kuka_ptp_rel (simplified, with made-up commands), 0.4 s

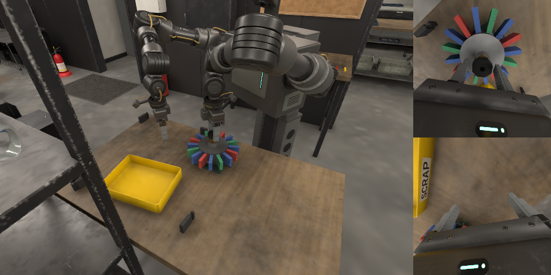R joints 109 15 -115 105 -66 14 11, 500 -120 93, -1 0 -100, -22 -98 0, 110. L joints 118 10 -108 131 -63 12 -166, 368 81 136, 0 0 -100, 27 96 0, 54. Torso joints 714. Base. Camera 768 651 641, -43 -67 -60, -83 55 -1

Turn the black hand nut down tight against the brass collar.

R: PTP_REL {A1 -0.05, A2 0.00, A3 -0.02, A4 -0.01, A5 0.02, A6 -0.05, A7 -0.01}
L: PTP_REL {A1 -0.60, A2 0.07, A3 0.59, A4 -0.18, A5 -0.82, A6 0.07, A7 29.88}
